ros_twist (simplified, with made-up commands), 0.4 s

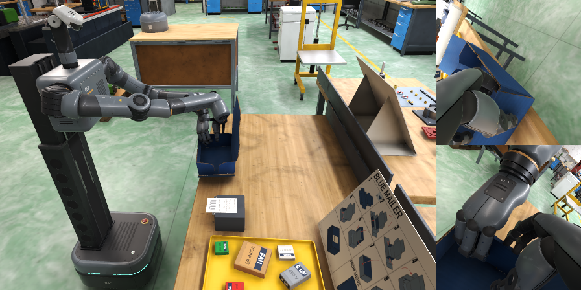R 634 125 93, -3 4 -100, -9 100 4, 54, tips 17 10 124, 27 84 124, 6 79 122, -16 83 121. L 576 162 40, 32 7 -95, 9 99 10, 7, tips 17 -42 123, 25 -68 125, 6 -65 124, -14 -62 120. Base. Camera 764 -1158 843, -8 84 -53, 100 8 -4

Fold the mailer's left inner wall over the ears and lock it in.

right_twist: {linear: {x: 0.002, y: 0.001, z: 0.015}, angular: {x: 0.00, y: -0.01, z: 0.00}}
right_gripper: {position: 0.061}
right_thumb: {thumb_x: 0.000, thumb_y: 0.000, thumb_z: 0.000}
right_index: {index_x: 0.000, index_y: -0.003, index_z: -0.001}
right_middle: {middle_x: 0.000, middle_y: 0.010, middle_z: 0.002}
right_ring: {ring_x: 0.000, ring_y: 0.000, ring_z: 0.000}
left_twist: {linear: {x: 0.000, y: 0.000, z: 0.000}, angular: {x: 0.00, y: 0.00, z: 0.00}}
left_gripper: {position: 0.000}
left_thumb: {thumb_x: 0.004, thumb_y: -0.037, thumb_z: -0.015}
left_index: {index_x: -0.002, index_y: 0.021, index_z: -0.006}
left_middle: {middle_x: 0.001, middle_y: 0.008, middle_z: -0.003}
left_ring: {ring_x: 0.000, ring_y: 0.004, ring_z: 0.000}
cmd_vel: {linear: {x: 0.000, y: 0.000}, angular: {z: 0.000}}
